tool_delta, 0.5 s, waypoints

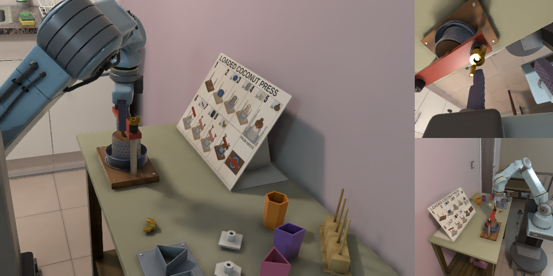R -170 414 941, 0 100 0, 9 0 -100, 66. Camera 612, 3 44 90, 100 -8 0

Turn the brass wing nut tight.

R539495501500500487500
